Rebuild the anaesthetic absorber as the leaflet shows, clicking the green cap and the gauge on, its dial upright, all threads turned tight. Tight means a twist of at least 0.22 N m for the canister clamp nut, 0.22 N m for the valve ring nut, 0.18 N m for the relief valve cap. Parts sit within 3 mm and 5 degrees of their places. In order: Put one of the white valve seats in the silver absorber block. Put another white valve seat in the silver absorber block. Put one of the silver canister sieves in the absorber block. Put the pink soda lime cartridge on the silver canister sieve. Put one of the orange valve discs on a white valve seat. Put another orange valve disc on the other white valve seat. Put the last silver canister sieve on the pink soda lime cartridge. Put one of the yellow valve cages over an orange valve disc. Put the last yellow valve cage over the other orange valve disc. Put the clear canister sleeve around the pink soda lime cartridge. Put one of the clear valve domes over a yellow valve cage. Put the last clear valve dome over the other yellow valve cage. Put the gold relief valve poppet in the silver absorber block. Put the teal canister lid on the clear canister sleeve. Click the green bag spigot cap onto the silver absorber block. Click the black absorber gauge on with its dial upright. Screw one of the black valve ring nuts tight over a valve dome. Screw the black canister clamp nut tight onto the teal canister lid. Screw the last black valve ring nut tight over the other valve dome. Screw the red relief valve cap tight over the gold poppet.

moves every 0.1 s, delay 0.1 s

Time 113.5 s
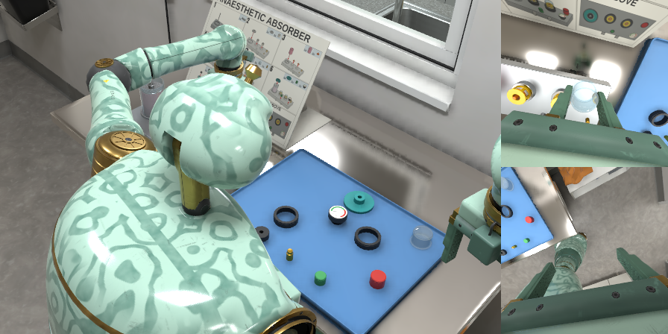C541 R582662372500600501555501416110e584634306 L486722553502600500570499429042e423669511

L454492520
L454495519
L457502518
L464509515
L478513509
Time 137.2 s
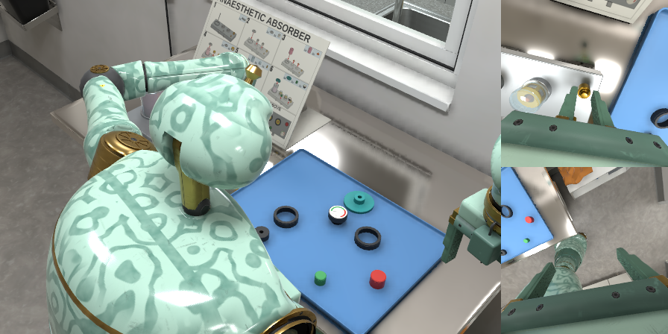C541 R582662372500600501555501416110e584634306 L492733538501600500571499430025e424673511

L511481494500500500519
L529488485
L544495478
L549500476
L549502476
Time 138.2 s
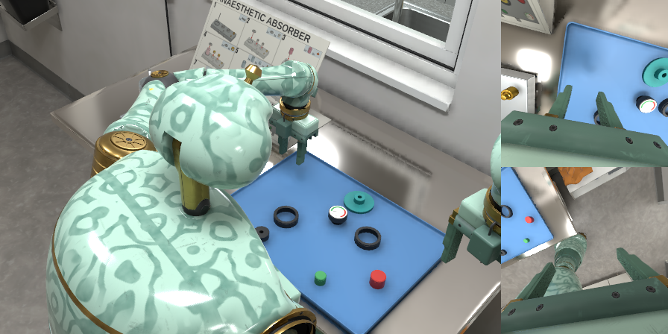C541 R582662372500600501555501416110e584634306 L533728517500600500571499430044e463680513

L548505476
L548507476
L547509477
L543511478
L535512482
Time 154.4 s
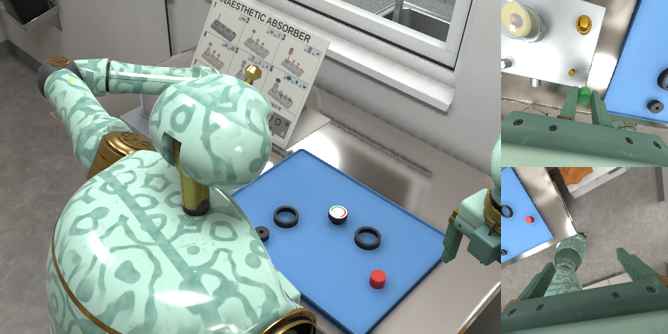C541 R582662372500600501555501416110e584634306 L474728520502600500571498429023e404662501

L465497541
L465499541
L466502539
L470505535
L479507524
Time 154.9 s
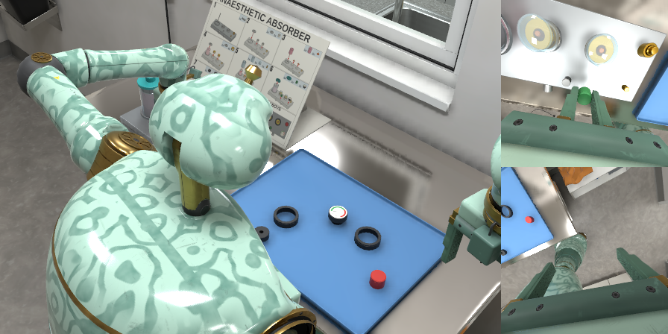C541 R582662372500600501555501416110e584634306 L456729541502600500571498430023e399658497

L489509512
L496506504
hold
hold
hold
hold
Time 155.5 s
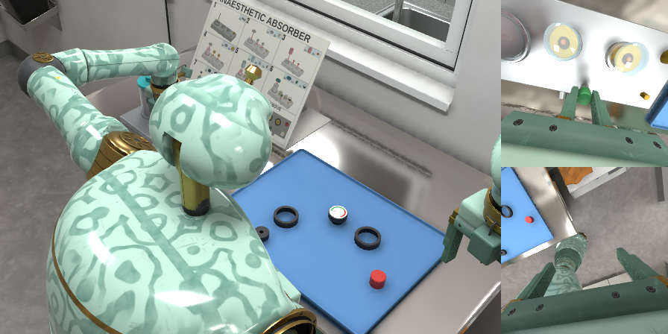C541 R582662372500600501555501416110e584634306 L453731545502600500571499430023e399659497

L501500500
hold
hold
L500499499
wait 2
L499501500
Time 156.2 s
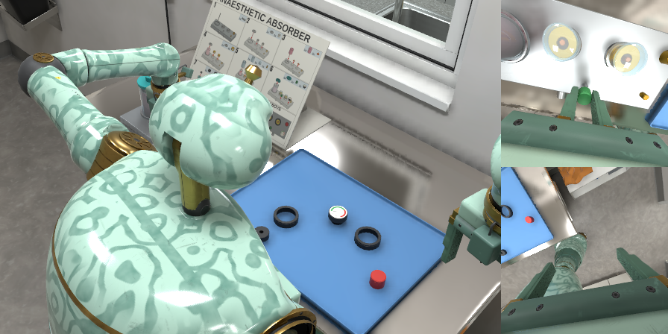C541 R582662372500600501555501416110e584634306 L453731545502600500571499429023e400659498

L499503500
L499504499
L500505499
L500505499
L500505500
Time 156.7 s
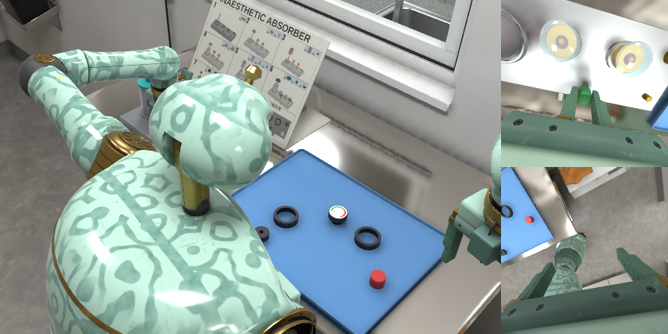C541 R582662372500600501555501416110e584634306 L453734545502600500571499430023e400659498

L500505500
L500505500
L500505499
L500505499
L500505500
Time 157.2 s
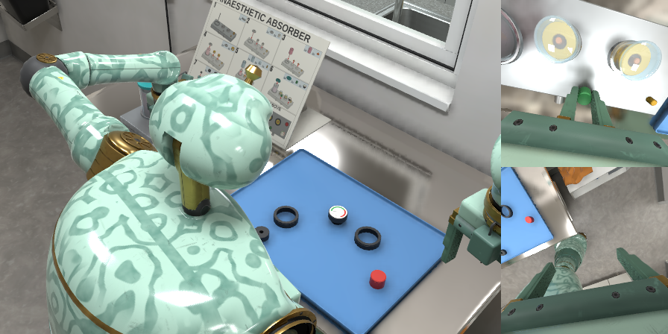C541 R582662372500600501555501416110e584634306 L453737545502600500571499430023e400660498

L500506500
L500506499
L500509499
L500509499
hold
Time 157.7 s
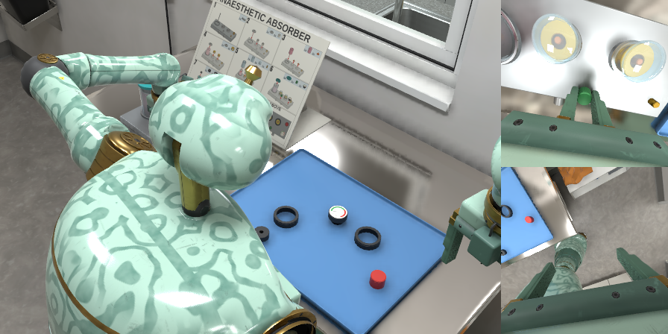C541 R582662371500600501555501416110e584634306 L453737545502600501571499430023e401660498

hold
L500505499
L500502499
L500500499
L500498499
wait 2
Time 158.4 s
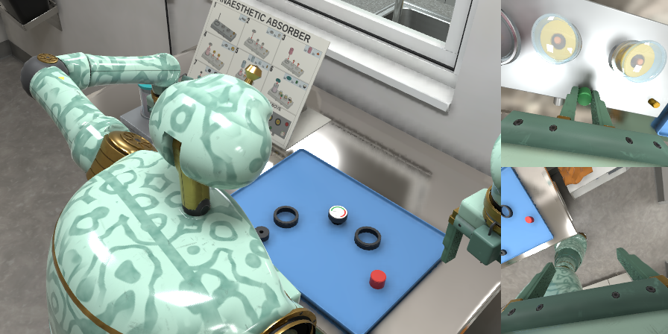C541 R582662372500600501555501416110e584634306 L453738545502600501571499430023e400660498

L500499499500500500500
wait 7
L500499499500500500515
hold
hold
hold
L499497501
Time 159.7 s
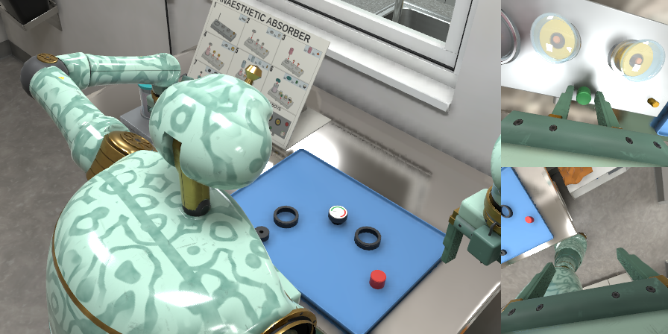C541 R582662372500600501555501416110e584634306 L453737544502600501571499430038e400660498

L499486500
L503475498500500500524
L514470491
L527472484
L538482478
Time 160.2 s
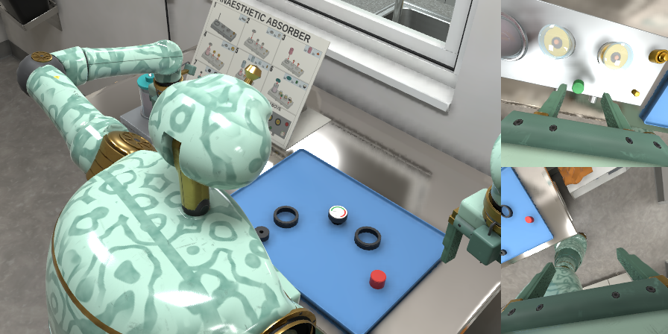C541 R582662372500600501555501416110e584634306 L459725541502600501571499430062e400658498

L545492474
L548497472
L547499472
L547500472
L548500472
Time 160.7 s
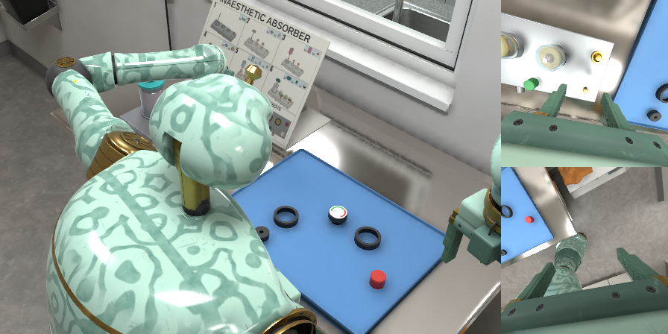C541 R582662372500600501555501416110e584634306 L484723526501600501571500430062e413668507

L548500472e541520516
L547500472
L547500473
L547500472
L547500472
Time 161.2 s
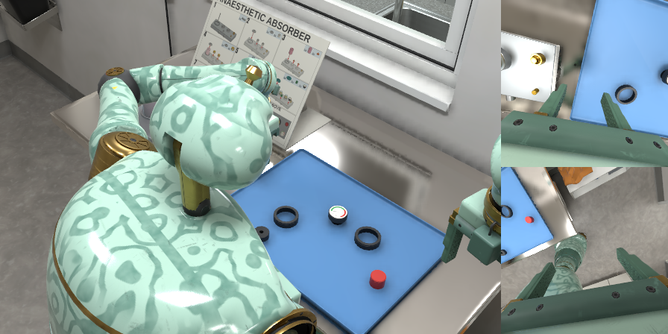C541 R582662372500600501555501416110e584634306 L511723511501600501571500430062e438678514

L547500472
L547501472
L546502473
L546505472
L546508473
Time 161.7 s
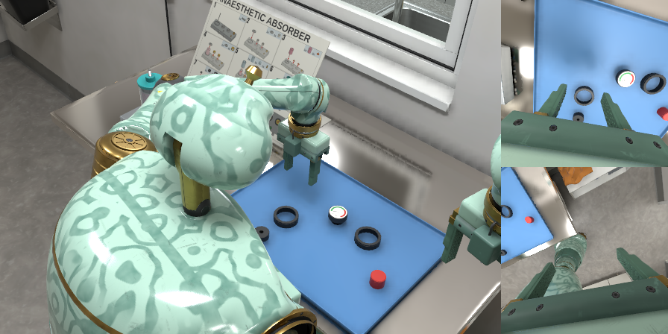C541 R582662372500600501555501416110e584634306 L537724495500600500571500430062e467681512

L543515475e543514483
L537521478
L523524486
L511522494
L503512498
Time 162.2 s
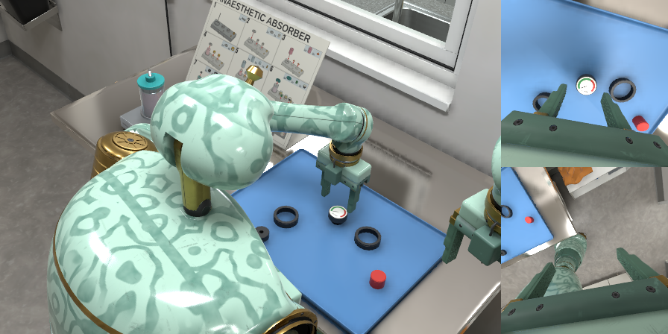C541 R582662372500600501555501416110e584634306 L553734486500600500571500430062e483688504

hold
L500500500
hold
L499502500
L499511501
L500518501
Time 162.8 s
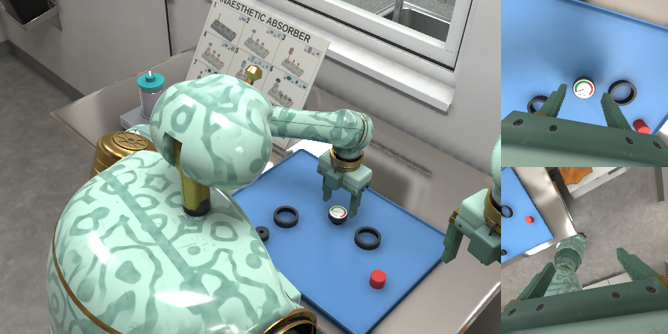C541 R582662372500600501555501416110e584634306 L554736486501600500571499430062e483690504

L500519500
L499516499
L499509500
hold
hold
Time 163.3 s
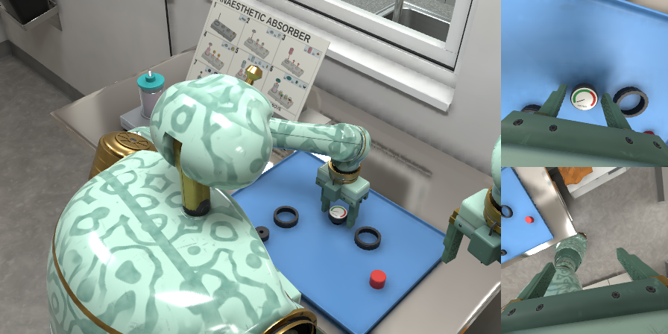C541 R582662372500600501555501416110e584634306 L554744486501600500571499430062e482694502

L500499500500500500469
hold
hold
hold
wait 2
L494490502
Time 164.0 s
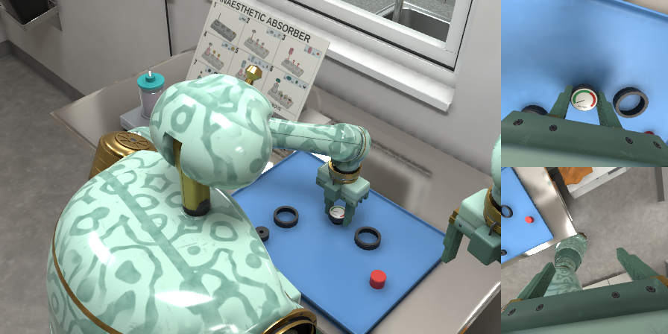C541 R582662372500600501555501416110e584634306 L554744486501600500571499430042e482694502

L487480506
L474476512
L462477519e464488518
L455482523e456490516
L452486524
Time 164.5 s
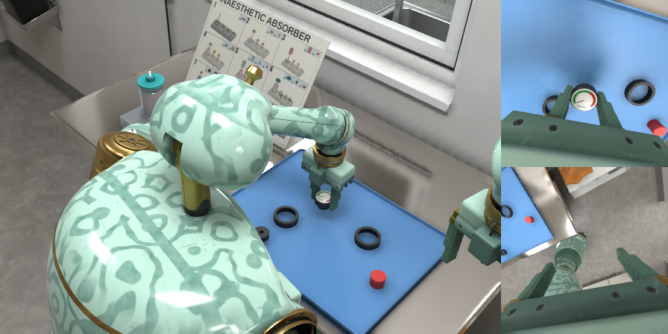C541 R582662372499600501555501416110e584634306 L541734492502600501571499429042e466688510

L452490524
L452492524
L451493524
L451493524
L451494524
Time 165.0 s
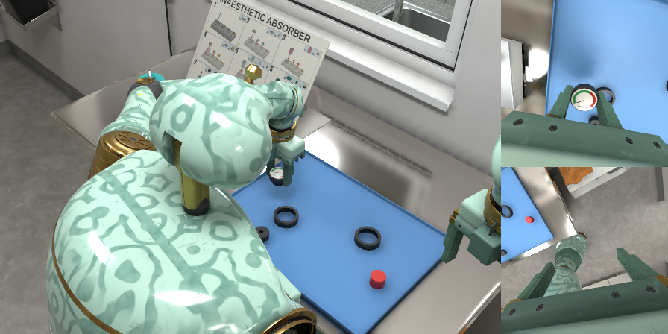C541 R582662372500600501555501416110e584634306 L515729506502600500571499430042e438680513

L451494524
L451495524
L451497524
L453500523
L459502521
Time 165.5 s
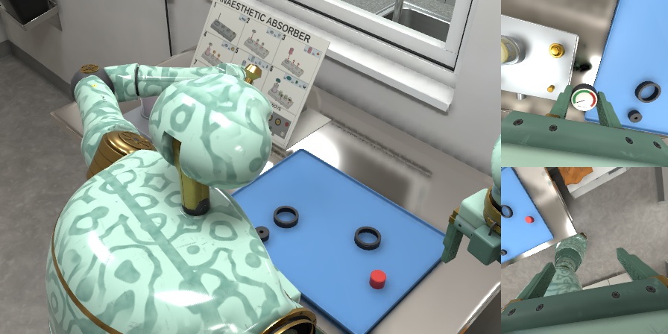C541 R582662372500600501555501416110e584634306 L488727519502600500571499429042e413668507

L472505515
L484508508
L493506503
hold
hold
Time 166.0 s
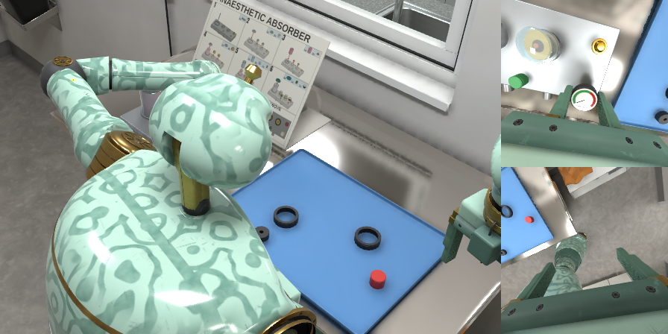C541 R582662372500600501555501416110e584634306 L477731525502600500571499430042e407664503

hold
L501500499
L501502499
L500503499
L500504499
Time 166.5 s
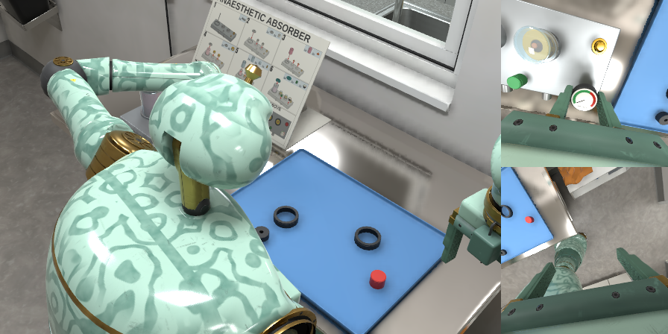C541 R582662372500600501555501416110e584634306 L477731525501600500571499430042e408665504

L500505499
L500505500
L500505500
L500506500
L500505500
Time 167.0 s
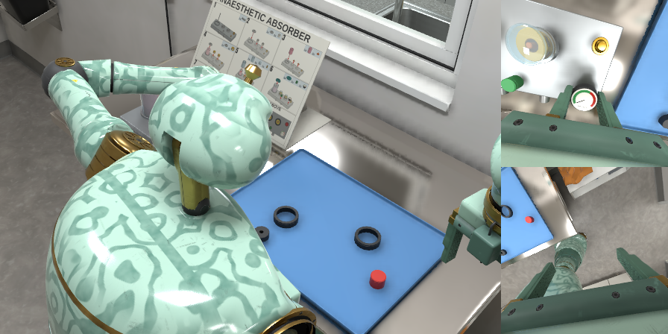C541 R582662372500600501555501416110e584634306 L477735525501600500571499430042e408665504

L500505499
L500505499
L500506500
L500508500
L500509500
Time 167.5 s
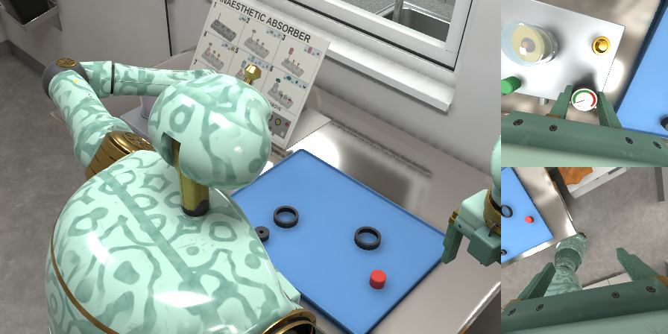C541 R582662371500600501555501416110e584634306 L477736525502600501571500430042e408666504

hold
L500509499
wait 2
L500505499
L500502499
L500499499
L500498499
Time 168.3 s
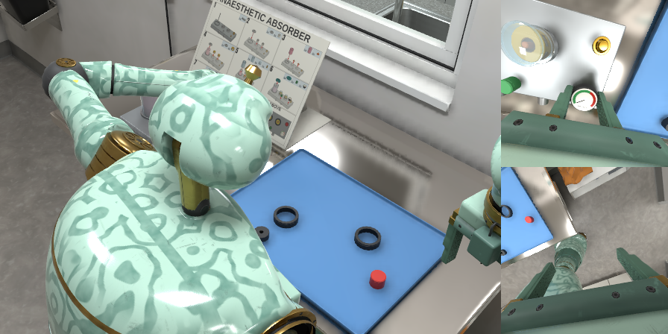C541 R582662372500600501555501416110e584634306 L477736525501600501571500430042e408666504

L500497499
hold
hold
L500499499500500500500
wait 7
L500499500500500500516
hold
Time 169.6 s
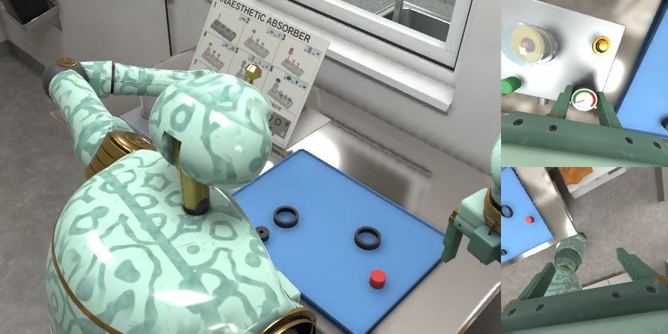C541 R582662372500600501555501416110e584634306 L477736525501600501571500430044e408666504

hold
hold
L499498500
L500490499
L501481498
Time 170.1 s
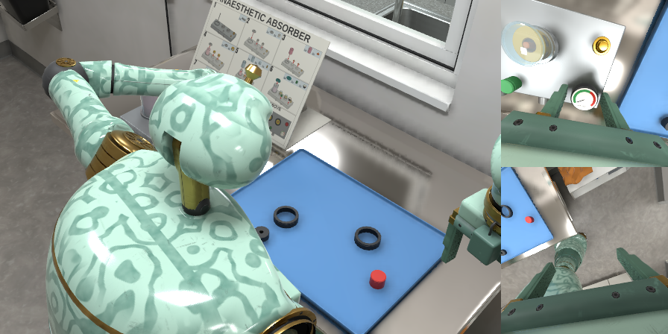C541 R582662372500600501555501416110e584634306 L477734524501600501571500430058e408665504

L506473495500498500500
L513472490500494500518
L523484481500489500500
L531498474499484500500
L535504472499483500500
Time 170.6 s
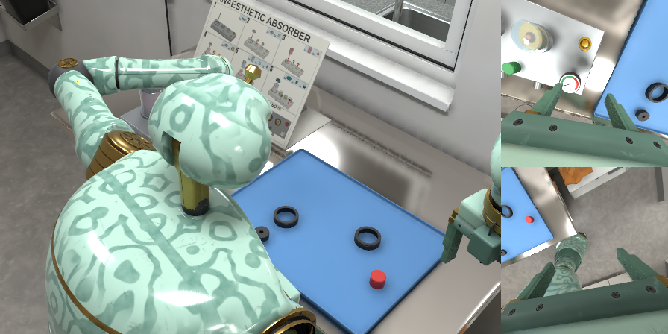C541 R582662372500600501555501416110e584634306 L487724517501600501581499442076e414669507

L536506472500483500500
L535508472500483500500
L534509472500483500500
L534510472499483499500
L534510472499483499500
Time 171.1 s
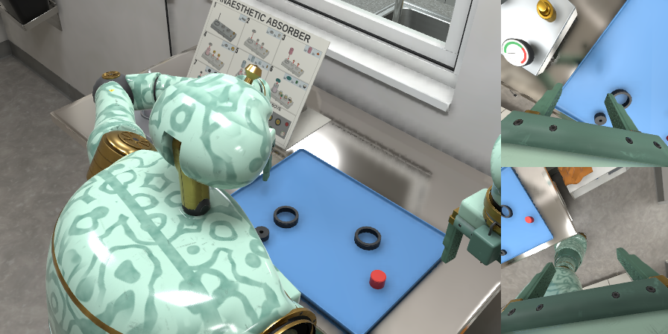C541 R582662372500600501555501416110e584634306 L506729501501600500596499471076e434680513

L533511473500483500500
L532513474500483500500
L529514477500485499500
L523514481500488499500
L514513488500493499500
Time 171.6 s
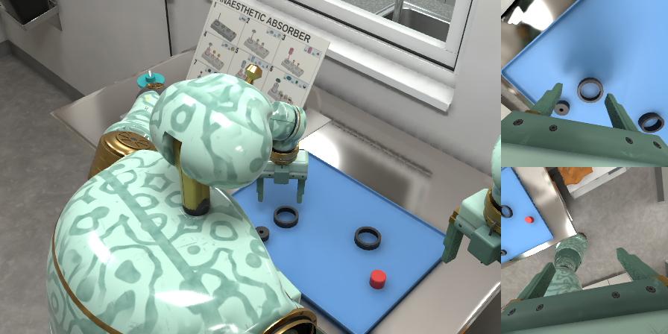C541 R582662372500600501555501416110e584634306 L523736488500600500600500500076e454687512

L506509495
L501505498
hold
hold
hold
hold
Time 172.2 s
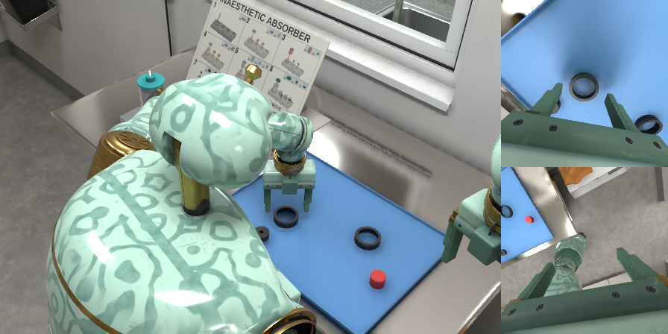C541 R582662372500600501555501416110e584634306 L524739487501600500600499502076e455689512

hold
hold
L499499500
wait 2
L500501500
L500509500
L499517500
L499517500
L500513500
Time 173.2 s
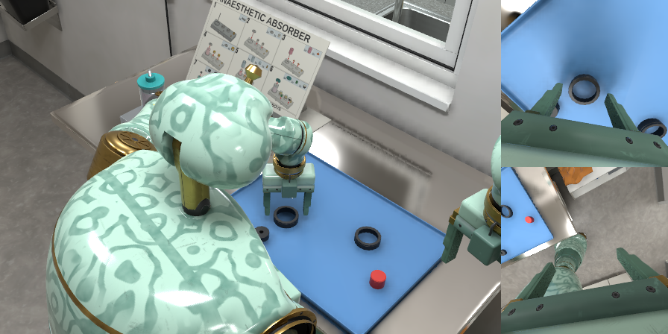C541 R582662372500600501555501416110e584634306 L524744487501600500600499502076e455692511

L500507500
hold
hold
L500499500500500500469
hold
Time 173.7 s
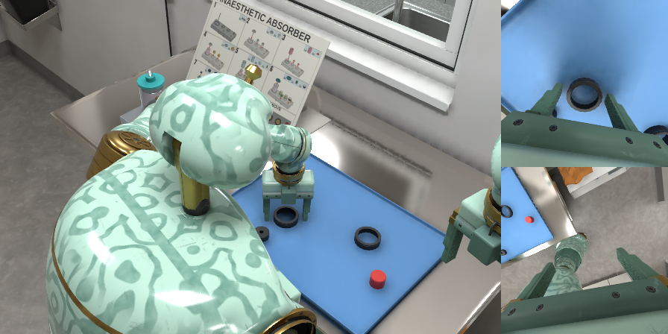C541 R582662372500600501555501416110e584634306 L524746487501600500600499502072e454693510

hold
hold
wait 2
L499492501
L497484503500499500500
L491477509500496500500
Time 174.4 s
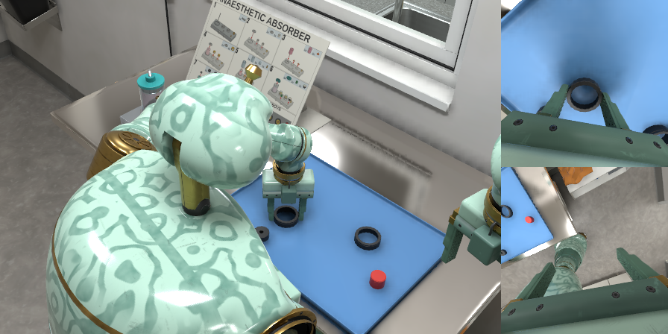C541 R582662372500600501555501416110e584634306 L524744487501600500600499502057e454691511

L485473517500493500500
L479474523500488500500
L476478527500484500500
L475482529499482501500
L474486530499482501500
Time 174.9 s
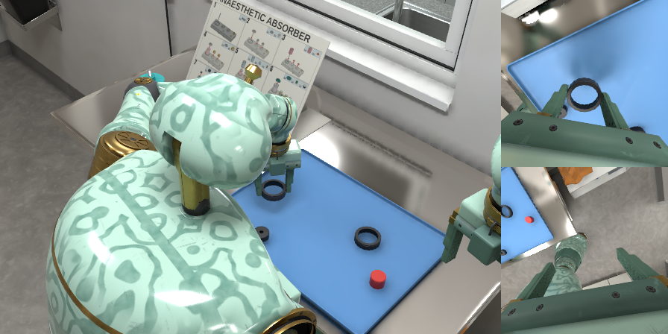C541 R582662372500600501555501416110e584634306 L514731499502600500597498523057e440680514

L474488530500483500500
L473490531501483500500
L473491531500482500500
L473491531500482501500
L474492531500483501500
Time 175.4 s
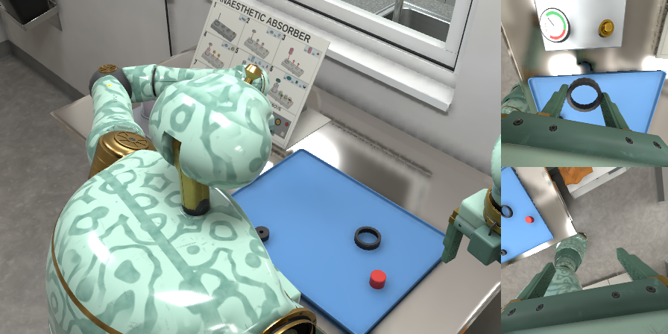C541 R582662372500600501555501416110e584634306 L499725516502600500584499554057e425672511

L474492532501483500500
L473492531501483500500
L473492531500483500500
L473492531500482500500
L473492531501482500500
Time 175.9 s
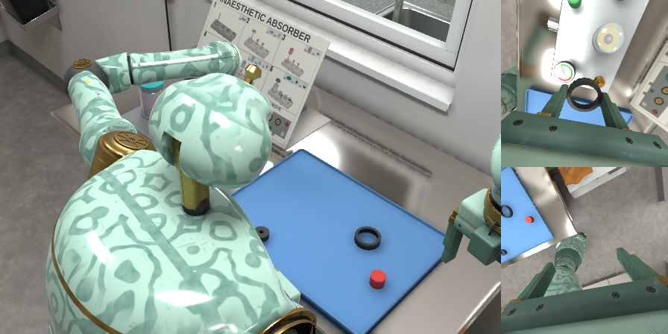C541 R582662372500600501555501416110e584634306 L485721533502600500562499579057e415668508

L473492531501483501500
L473492531500483501500
L473494531500483500500
L473495532501482500500
L472498532501482500500
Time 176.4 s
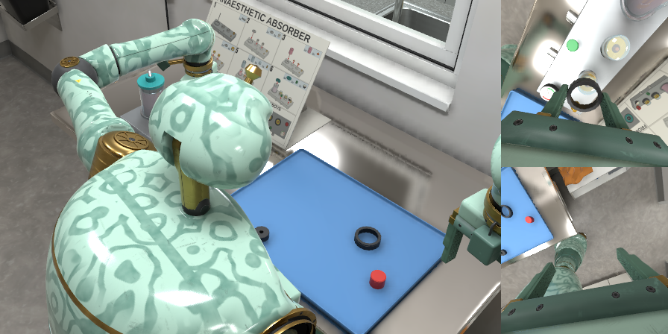C541 R582662372500600501555501416110e584634306 L470717551501600500532500595057e412666506

L473501530501483500500
L478507526501486501500
L484512520501490501500
L491513511501495500500
L497510503
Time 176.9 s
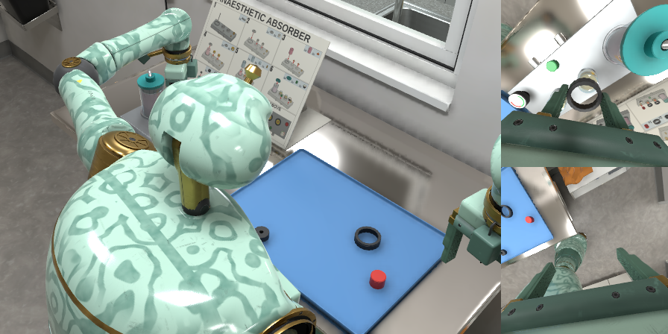C541 R582662372500600501555501416110e584634306 L458721565501600500506500600057e413667507

L499505500500500500500
hold
hold
hold
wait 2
L501500499
